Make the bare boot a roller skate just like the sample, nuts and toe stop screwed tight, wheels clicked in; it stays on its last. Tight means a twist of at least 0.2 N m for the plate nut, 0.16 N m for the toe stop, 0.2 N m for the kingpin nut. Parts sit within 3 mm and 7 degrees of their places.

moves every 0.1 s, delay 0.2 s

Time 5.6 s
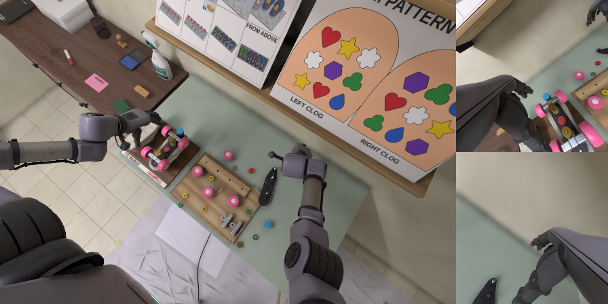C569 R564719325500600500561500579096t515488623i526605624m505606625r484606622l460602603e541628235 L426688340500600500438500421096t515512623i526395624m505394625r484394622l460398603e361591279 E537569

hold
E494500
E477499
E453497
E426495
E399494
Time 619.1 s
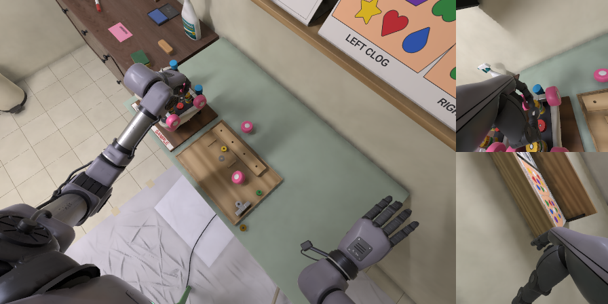C569 R590644255582544535519420557096t515488623i526605624m505606625r484606622l460602603e510648150 L455670371500600499466499406009t515471609i522440610m505455564r488457557l472461552e410639280 E533569

L468508550501482501500
L471507544501484501500
L477506536501487501500
L484506525501491501500
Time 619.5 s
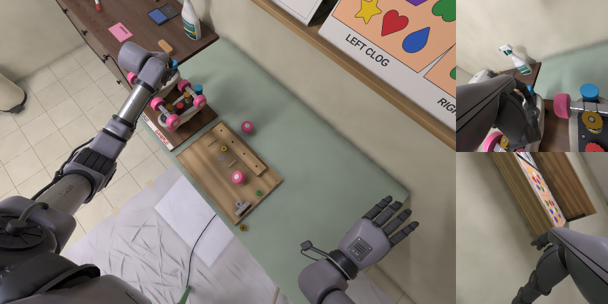C569 R590644255583544535519420557096t515488623i526605624m505606625r484606622l460602603e510648150 L441672393500600499492499400009t515471609i522440610m505455564r488457557l472461552e418632293 E533569

L491505516501495501500
L497503507
L500502501500499501500
hold
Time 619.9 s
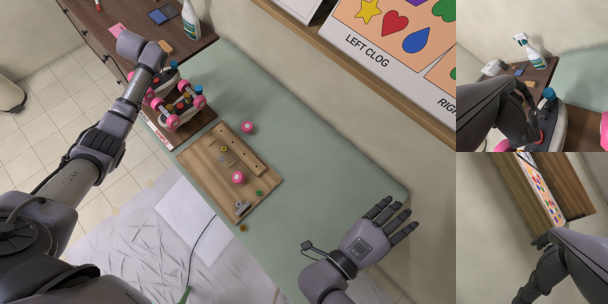C569 R590644255583544535519420557096t515488623i526605624m505606625r484606622l460602603e510648150 L435674403500600499504499400009t515471609i522440610m505455564r488457557l472461552e423628299 E533569

L501501500
hold
hold
L501502500501500500500
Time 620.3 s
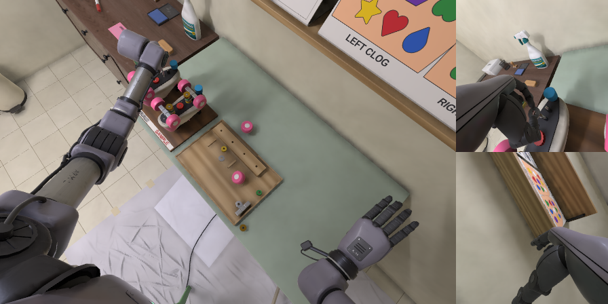C569 R590644255583544535519420557096t515488623i526605624m505606625r484606622l460602603e510648150 L435674403500600499505499400009t515472609i522440610m505455564r488457557l472461552e423628299 E533569

L501505501501500499500
L501506500
L501505500
L500505500
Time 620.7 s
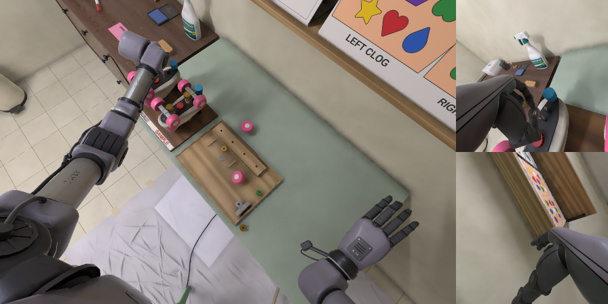C569 R591644255583544535519420557096t515488623i526605624m505606625r484606622l460602603e510648150 L435675404500600500505500400009t515472609i522440610m505455564r488457557l472461552e424629299 E533569

L500505500
L500505501
L500505501
L500505500
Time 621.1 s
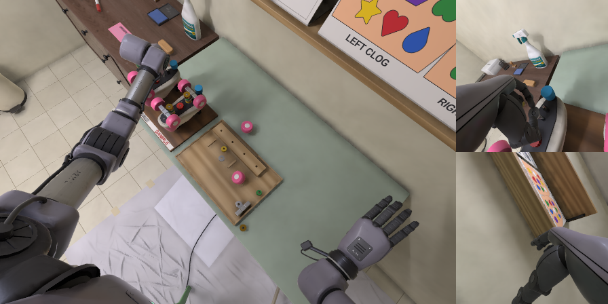C569 R590644255583544535519420557096t515488623i526605624m505606625r484606622l460602603e510648150 L436678404500600500505500400009t515472609i522440610m505455564r488457557l472461552e424629299 E533569

L500505500
L500506500
L500505500
L500505500
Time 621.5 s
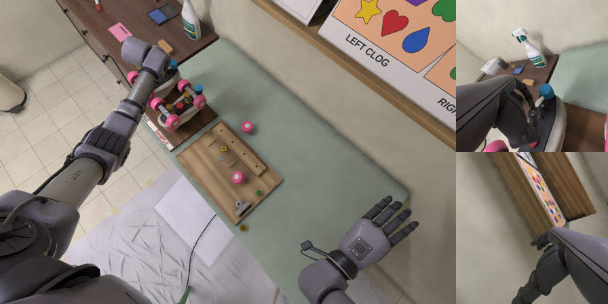C569 R590644255583544535519420557096t515488623i526605624m505606625r484606622l460602603e510648150 L435680404500600500505500400009t515472609i522440610m505455564r488457557l472461552e425629299 E533569

L500505500
L500505500
L500505500
L500505500
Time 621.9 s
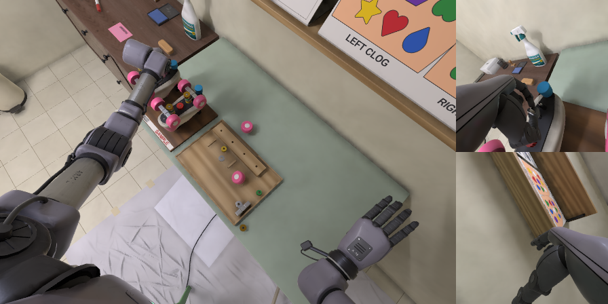C569 R590644255583544535519420557096t515488623i526605624m505606625r484606622l460602603e510648150 L436682404500600500505500400009t515472609i522440610m505455564r488457557l472461552e426629299 E533569

L500505500
L500506500
L500505500
L500505500
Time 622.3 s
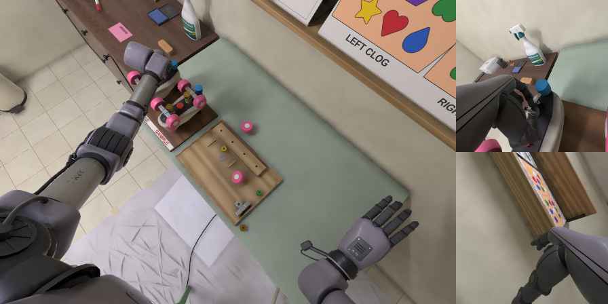C569 R590644255583544535519420557096t515488623i526605624m505606625r484606622l460602603e510648150 L436685404500600500505500400009t515472609i522440610m505455564r488457557l472461552e427629299 E533569

L500505500
L500506500
L500505500
L500504500
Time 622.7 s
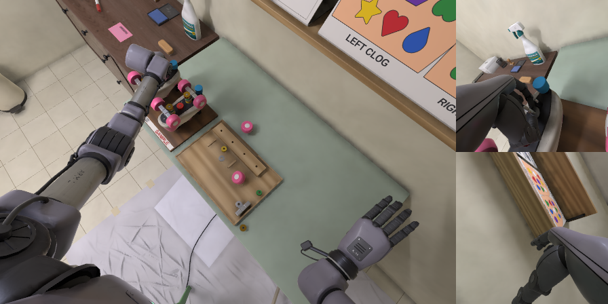C569 R590644255583544535519420557096t515488623i526605624m505606625r484606622l460602603e510648150 L436687404500600500505500400009t515472609i522440610m505455564r488457557l472461552e428629299 E533569

hold
L500500500
hold
hold
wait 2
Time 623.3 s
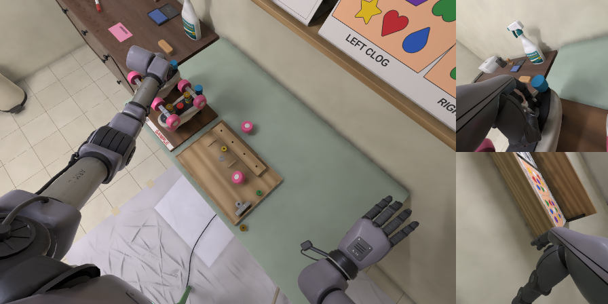C569 R590644255583544535519420557096t515488623i526605624m505606625r484606622l460602603e510648150 L436688404500600500505500400009t515472609i522440610m505455564r488457557l472461552e428629299 E533569

hold
Lt501496499i500504498
L500500499t500499500i500501500
Lt500501500i500499500
L500500500
Lt500502500i500498500
Lt500503500i500495500m500501503r500501503l500501502
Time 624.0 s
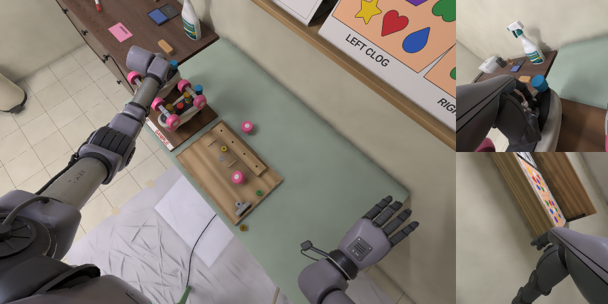C569 R590644255583544535519420557096t515488623i526605624m505606625r484606622l460602603e510648150 L436688404500600500505500400010t515472609i522440610m505455564r488457557l472461552e428629299 E533569

Lt500505500i501492500m500501506r500501505l500501504
Li501493500m500501507r500501505l500501505
Lt500501500m500500506r500501505l500501505
Lm500500504r500501504
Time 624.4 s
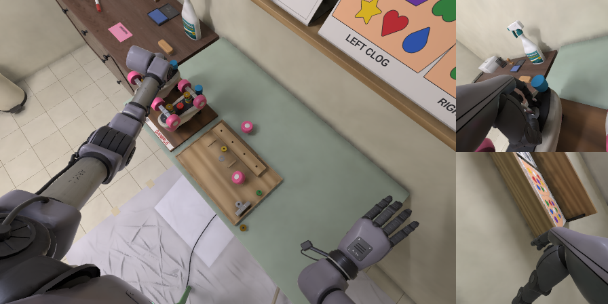C569 R590644255583544535519420557096t515488623i526605624m505606625r484606622l460602603e510648150 L436688404500600500505500400018t515477608i523433610m505457569r488458561l473462555e428629299 E533569

Lr500501503l500500502
Ll500500501
L500498500m500500501l500500501
L500493500r500500501
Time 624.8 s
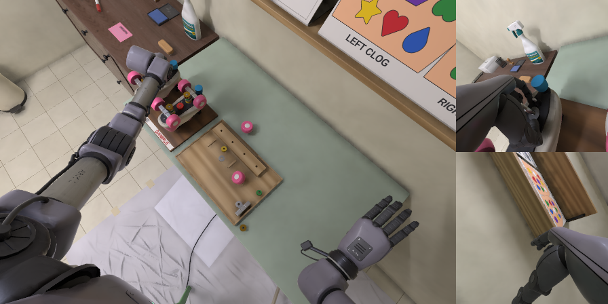C569 R590644255583544535519420557096t515488623i526605624m505606625r484606622l460602603e510648150 L436688404500600500505500400018t515476609i523431610m505457573r489460565l473462559e428629299 E533569

L500487500
L500480500
L500476500
L500478500
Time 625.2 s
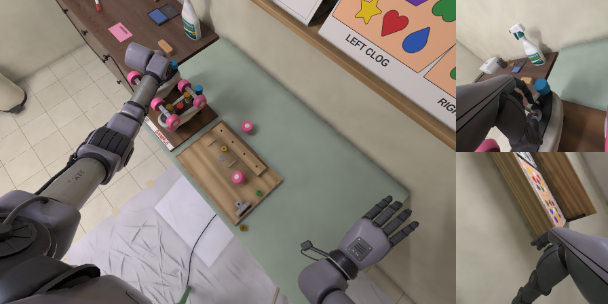C569 R591644255583544535519420557096t515488623i526605624m505606625r484606622l460602603e510648150 L436682404500600500505500400018t515476609i523431610m505457574r489460566l473462559e426629299 E533569

L500485500
hold
L500498500
hold
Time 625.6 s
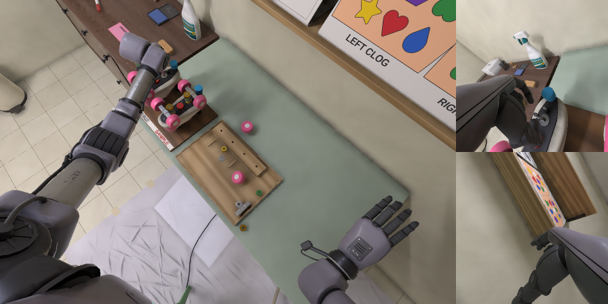C569 R590644255583544535519420557096t515488623i526605624m505606625r484606622l460602603e510648150 L436675404500600500505500400018t515476609i523431610m505457574r489460566l473462559e424629299 E533569

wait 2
Lt500502503i500496505m500500504
Lt500511512i501485514m500495523
Lt500525516i502472515m500472544
Lt500531511i502473509m500448544
Li502480500m500445526
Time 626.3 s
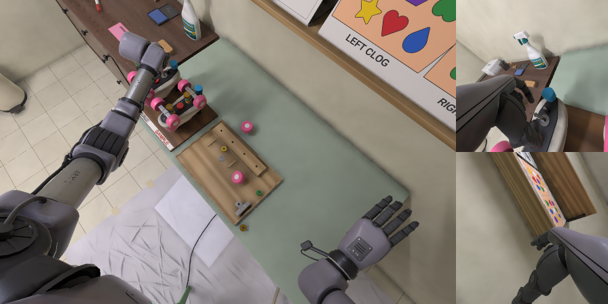C569 R590644255583544535519420557096t515488623i526605624m505606625r484606622l460602603e510648150 L436675404500600500505500400030t515483617i524420621m505456589r489460566l473462559e424628299 E533569

Lm500462507
Lt500505499m500483500
hold
hold
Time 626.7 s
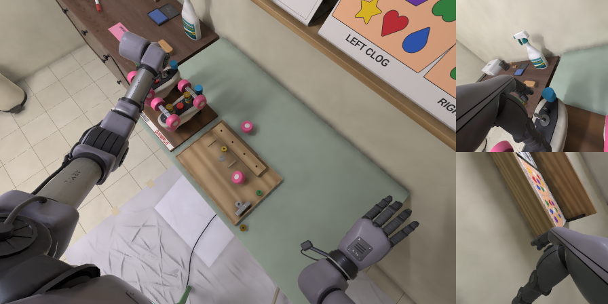C569 R590644255583544535519420557096t515488623i526605624m505606625r484606622l460602603e510648150 L436675404500600500505500400096t515510624i526398626m505397625r489460566l473462559e424628299 E533569

L500495499500504500500t500493501i500500499m500503500
L502488497500508500500t500489502i500504500m500507500
L504483494500513500500t500487501i499506499m500510500
L509481490500517500500t500489500i500505499m500511500
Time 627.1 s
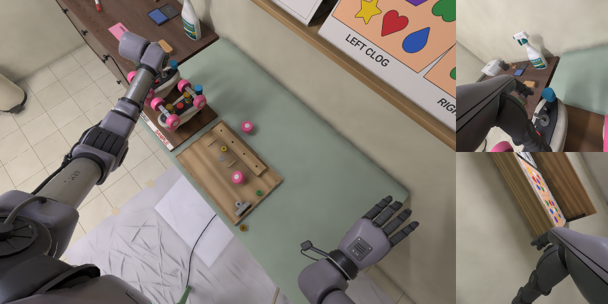C569 R591644255583544535519420557096t515488623i526605624m505606625r484606622l460602603e510648150 L436674403500600500501500400095t515508624i525401626m505395625r489460566l473462559e422628298 E533569

L515483483500522500500t500490500m500511500
L521488476500525500500t500490500i500505499m500511500
L526494469500527500500t500489500i499508499m500511500
L530498465499528499500t500489500i499510500m500511500
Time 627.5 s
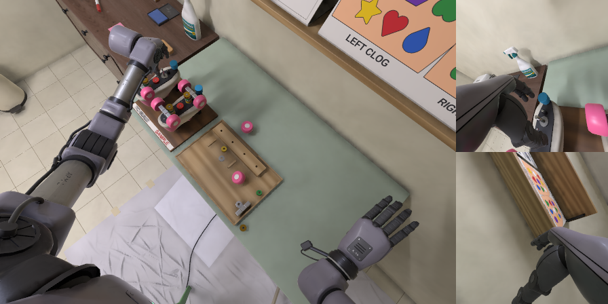C569 R591644256582544535519420557096t515488623i526605624m505606625r484606622l460602603e510648150 L441666398500600501473501404071t515494625i525408626m505409625r489460566l473462559e413629295 E533569

L532500464499528499500t500490500i499510500m500511500
L531500465499528499500t500492500i499510500m500511500
L532500464499528499500t500498500i499510500m500505500
L531501464499528500500t500498500i500505500m500504500
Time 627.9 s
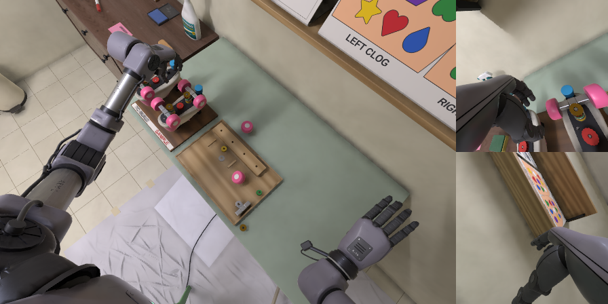C569 R590644255583544535519420557096t515488623i526605624m505606625r484606622l460602603e510648150 L453665383500600501437501423045t515481625i524420626m505423625r489460566l473462559e408632289 E533569

L532502464500528500500t500501500i500501500m500501500
L530503466500528499500t500495499i500501499m500504499r500500499l500500499
L529507467499528499500t500499500i500502500m500501500r500501500l500500501
L527513470499528500500t500497500i500502500m500501500r500500499l500500499
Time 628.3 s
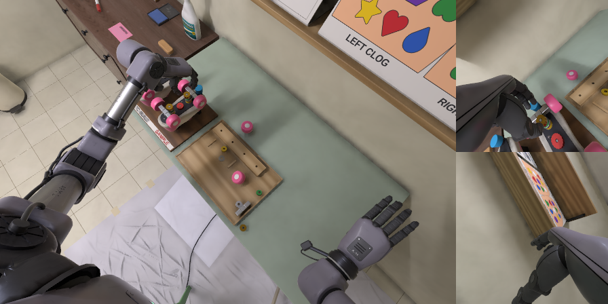C569 R591644255583544535519420557096t515488623i526605624m505606625r484606622l460602603e510648150 L466666367500600502410501456037t515479625i523426625m505428625r489460566l473462559e410635286 E533569

L526520472499528500500t500501500m500499500r500500501l500500501
L524525473499528500500m500499500
L522529476499527500500
L520533478499527500500
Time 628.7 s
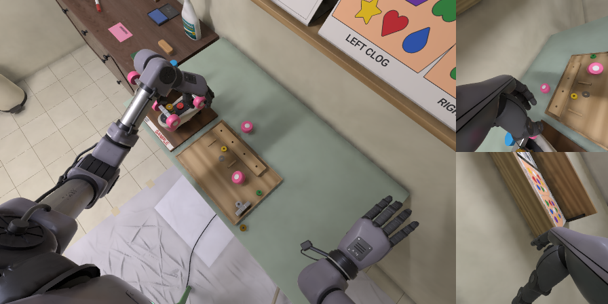C569 R591644255583544535519420557096t515488623i526605624m505606625r484606622l460602603e510648150 L478673354500600501400500497033t515477624i523428625m505429625r489460566l473462559e420640284 E533569

L520536478500528500500
L520535478500527500500
L520535478500527500500
L518533480501525500500
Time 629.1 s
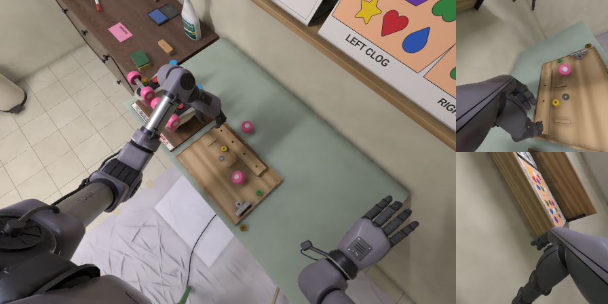C569 R590644255583544535519420557096t515488623i526605624m505606625r484606622l460602603e510648150 L486687343500600500407500538034t515478624i523428625m505429625r489460567l473462560e436642282 E533569

L515529483501522500500
L513524485500518500500
L510516489500513501500
L506510494500508501500
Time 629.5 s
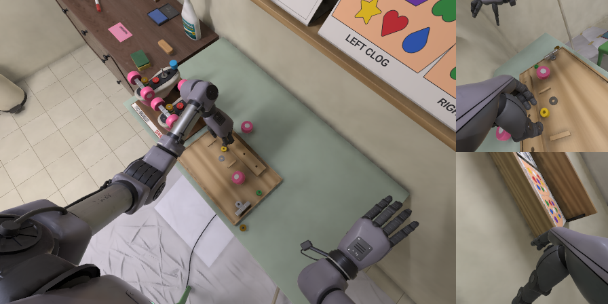C569 R590644255583544535519420557096t515488623i526605624m505606625r484606622l460602603e510648150 L494701335501600500427501568034t515478624i523428625m505429625r489460567l473462560e449641281 E533569

L502505497500504500500
hold
L500500500
hold
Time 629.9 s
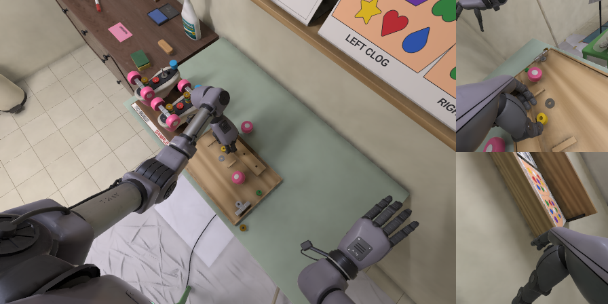C569 R590644255583544535519420557096t515488623i526605624m505606625r484606622l460602603e510648150 L496705332501600500435500576034t515478624i523428625m505429625r489460567l473462560e452640281 E533569

hold
hold
L500504500
L500509500500500501500
L500513500
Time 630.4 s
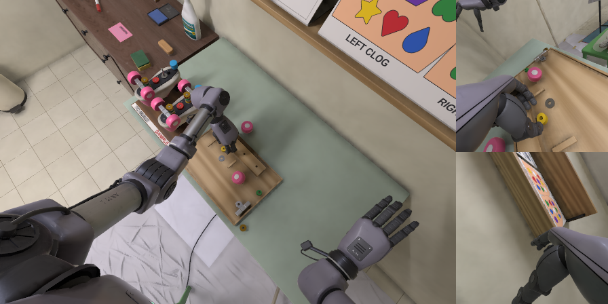C569 R590644255583544535519420557096t515488623i526605624m505606625r484606622l460602603e510648150 L496706332501600500435500576034t515478624i523428625m505429625r489460567l473462560e453640281 E533569

L500514500
L500512500
L500509500
hold
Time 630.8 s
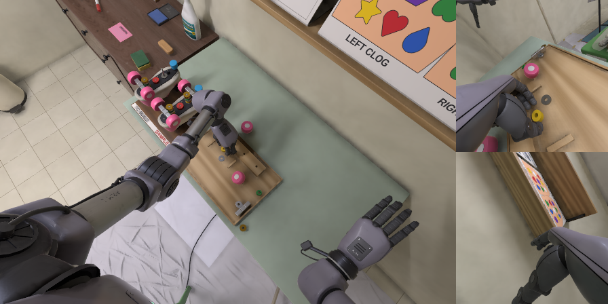C569 R590644255583544535519420557096t515488623i526605624m505606625r484606622l460602603e510648150 L496712332500600500435500576034t515478624i523428625m505429625r489460567l473462560e455639283 E533569

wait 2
Lt500499500i500501500m500501500
Lt500496500i500505500m500504500
hold
Lt500496500i500505500m500505500
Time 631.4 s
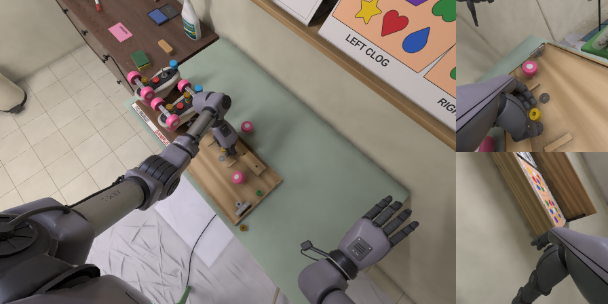C569 R590644255583544535519420557096t515488623i526605624m505606625r484606622l460602603e510648150 L496713332500600500435500576033t515477624i523429625m505429625r489460567l473462560e455639283 E533569

Lt500496500i500505500m500505500
Li500505500
Lt500496500i500505500m500505500
Lt500496500i500505500m500505500
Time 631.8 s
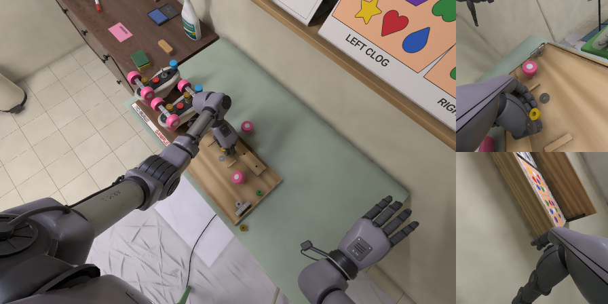C569 R590644255583544535519420557096t515488623i526605624m505606625r484606622l460602603e510648150 L496713332500600500435500576022t515472624i522435625m505435625r489460567l473462560e455639283 E533569

Lt500501500i500501500m500505500
Lt500499500i500501500m500501500
Lt500494499i500503499m500501499r500500499l500500499
Lt501489497i500505498m500502498r500500497l500500497
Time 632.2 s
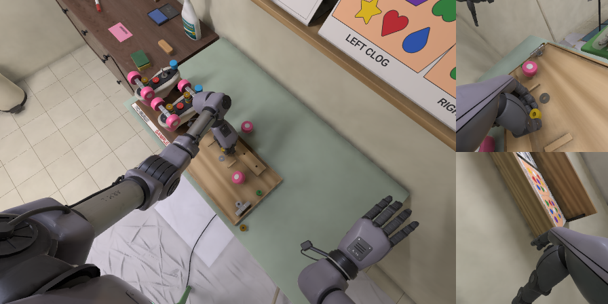C569 R590644255583544535519420557096t515488623i526605624m505606625r484606622l460602603e510648150 L496713332500600500435500576018t515472625i522438626m505440626r489460567l473462560e455639283 E533569

Lt501492498i500504499m500502499
Lt501492498i500505499m500503499r500500497l500500497
Lr500500497l500500498
Lr500500497l500500498
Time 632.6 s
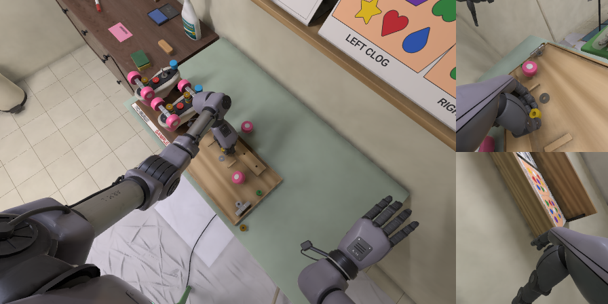C569 R590644255583544535519420557096t515488623i526605624m505606625r484606622l460602603e510648150 L496713332500600500435500576015t515469624i522438626m505440625r489460564l473462557e455639283 E533569

Lr500500497l500500498
Lt501492498i500506498r500500497l500500498
Ll500499498
Lr500499497l500499498
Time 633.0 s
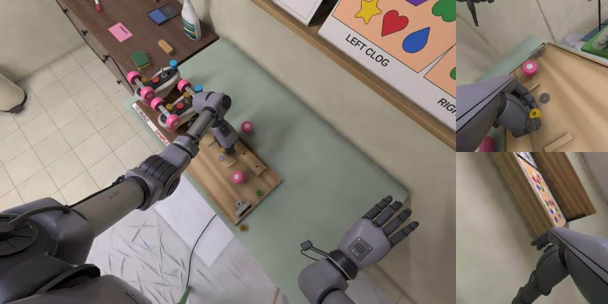C569 R590644255583544535519420557096t515488623i526605624m505606625r484606622l460602603e510648150 L496713332500600500435500576015t515469624i522439626m505440625r489460560l473462555e455639283 E533569

Ll500499498
Lt502491498l500499498
L500499500m500503499r500499499
L499492500500499500500l500499499
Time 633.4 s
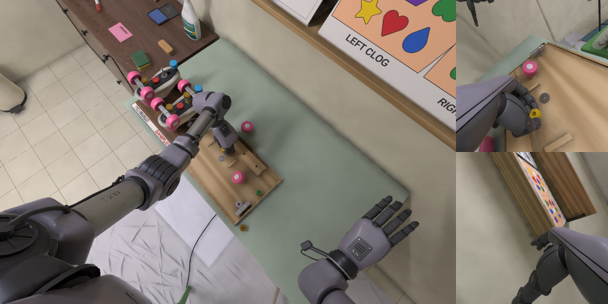C569 R590644255583544535519420557096t515488623i526605624m505606625r484606622l460602603e510648150 L496713332500600500435500576015t515469624i522439626m505440625r488459557l473461552e455639283 E533569

L498485502500496500500i499506498r500499499
L494480507500490500500t501490497r500499499
L490477512500483500500i499507498
L486473515500478500500
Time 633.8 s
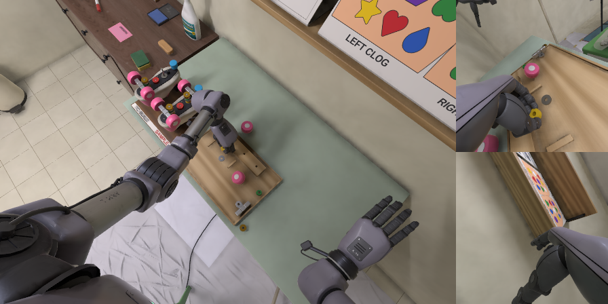C569 R590644255583544535519420557096t515488623i526605624m505606625r484606622l460602603e510648150 L495708333500600500431500573015t515469624i522439625m505440625r488458556l472460551e451641281 E533569

L484470517500474500500
L484468518500472500500
L484468518499472499500
L483467519499471499500
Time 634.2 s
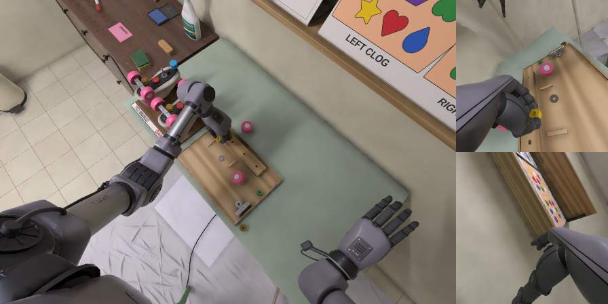C569 R590644255582544535519420557096t515488623i526605624m505606625r484606622l460602603e510648150 L489696340499600501410499545014t515469624i522439626m505440625r488457555l472460551e437643280 E533569

L483467519500471500500
L484467519500472500500
L484468518500472499500
L483470519500472500500
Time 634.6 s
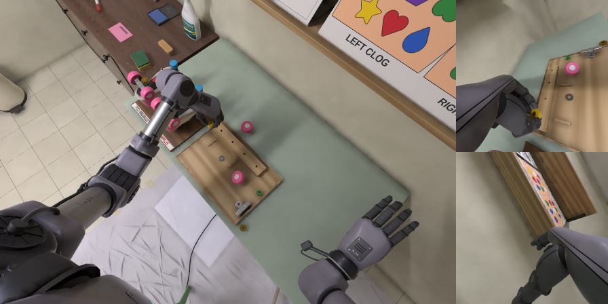C569 R590644255582544535519420557096t515488623i526605624m505606625r484606622l460602603e510648150 L482681348499600500400499502014t515469624i522439626m505440625r488457555l472460551e423642280 E533569

L483472520500472500500
L481479523500472500500
L478488525500473500500
L475494528501472500500
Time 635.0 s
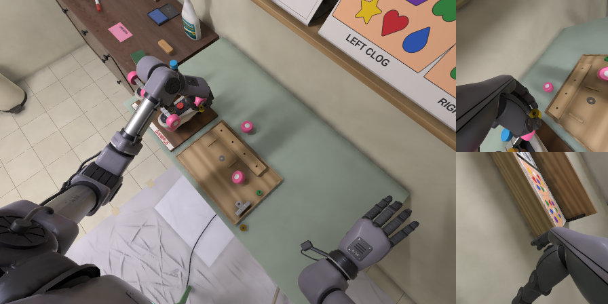C569 R591644255582544535519420557096t515488623i526605624m505606625r484606622l460602603e510648150 L475668357500600500408500460015t515469624i522439626m505440625r488457555l472460551e414640281 E533569

L473498530501471500500
L473501531500472500500
L473501532500472500500
L473502532501471501500
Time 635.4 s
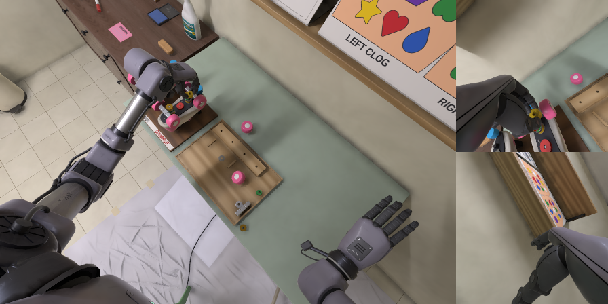C569 R590644255582544535519420557096t515488623i526605624m505606625r484606622l460602603e510648150 L464665370500600500433500426014t515469624i522439626m505440625r488457555l472460551e411637283 E533569

L473503531501472501500
L473504530500472501500
L473505530500472501500
L473505531500471501500
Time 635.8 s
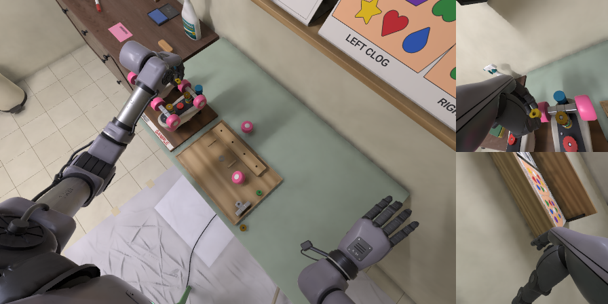C569 R591644255583544535519420557096t515488623i526605624m505606625r484606622l460602603e510648150 L452666384501600500470500405014t515469624i522439626m505440625r488457555l472460551e415636288 E533569

L475505529501472501500
L478504526501476501500
L482504520500481501500
L487503514500486501500
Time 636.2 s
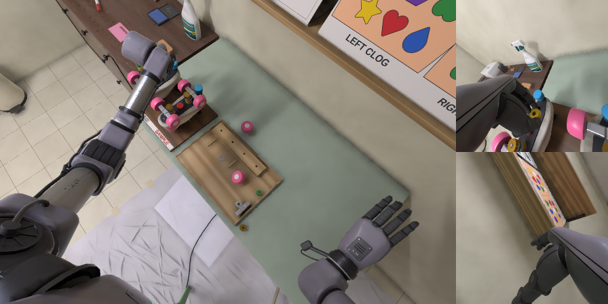C569 R590644256583544535519420557096t515488623i526605624m505606625r484606622l460602603e510648150 L441668397501600500512500401014t515469624i522439626m505440625r488457555l472460551e424631295 E533569

L492503510500491501500
L497502504500496501500
L499501501
hold
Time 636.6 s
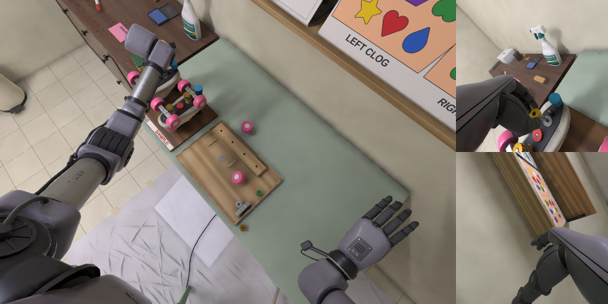C569 R590644255583544535519420557096t515488623i526605624m505606625r484606622l460602603e510648150 L436669403500600500530500404014t515469624i522439626m505440625r488457555l472460551e428628299 E533569

hold
hold
L501503500500499500500
L501505500
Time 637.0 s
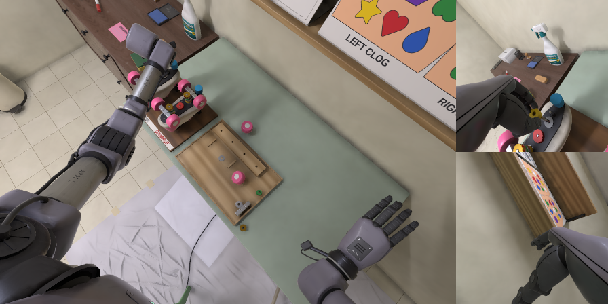C569 R590644255583544535519420557096t515488623i526605624m505606625r484606622l460602603e510648150 L436669403500600500530500405014t515469624i522439626m505440625r488457555l472460551e428628299 E533569

L501505500
L501506500500500499500
L501506500
L500506500
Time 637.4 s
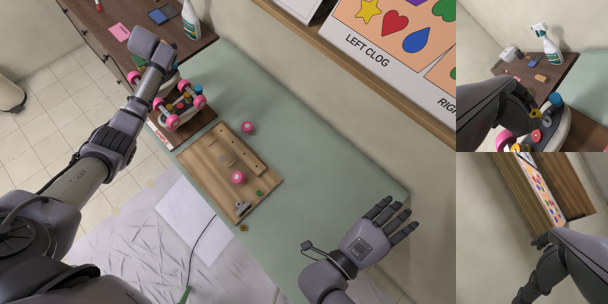C569 R590644255583544535519420557096t515488623i526605624m505606625r484606622l460602603e510648150 L436671403500600500531500405014t515469624i522439626m505440625r488457555l472460551e429629299 E533569

L500505500
L500505500
L500506500
L500506500
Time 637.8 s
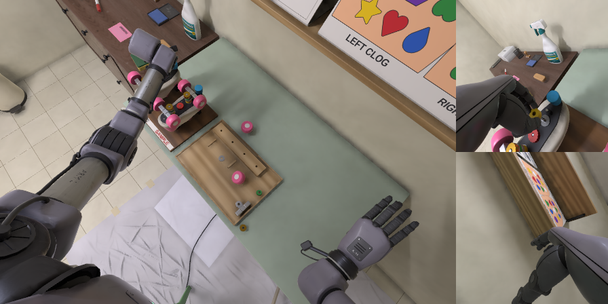C569 R590644255583544535519420557096t515488623i526605624m505606625r484606622l460602603e510648150 L436674403500600500531500405014t515469624i522439626m505440625r488457555l472460551e429629299 E533569

L500505500
L500505500
L500505500
L500506500
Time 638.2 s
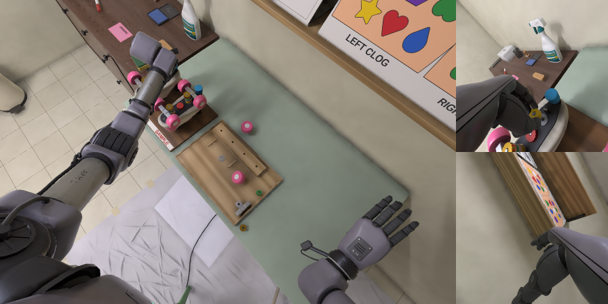C569 R590644255583544535519420557096t515488623i526605624m505606625r484606622l460602603e510648150 L436676403500600500531500405014t515469624i522439626m505440625r488457555l472460551e430629299 E533569

L500506500
L500505500
L500505500
L500506500
